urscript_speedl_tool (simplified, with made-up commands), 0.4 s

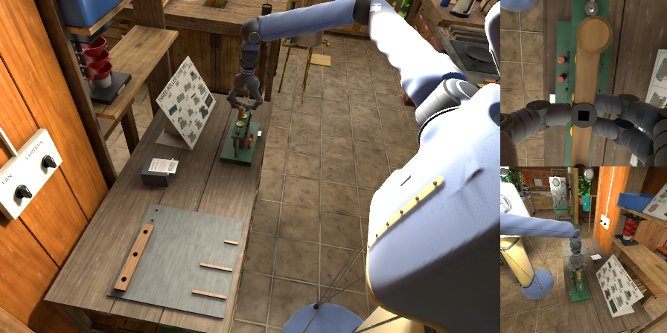R 34 888 1206, -3 100 -2, -99 -3 15, 21, tips 0 -24 158, 15 20 159, -15 20 160. Base. Camera 1116, 5 73 69, 100 -7 0

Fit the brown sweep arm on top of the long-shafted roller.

speedl(in_tool([-0.001, 0.000, 0.023, 0.00, 0.00, 0.00]), a=5)
rq_move(244)
set_thumb([0.000, 0.000, 0.000])
set_index([0.000, 0.000, 0.000])
set_middle([0.000, 0.000, 0.000])
set_base([0.000, 0.000, 0.000])
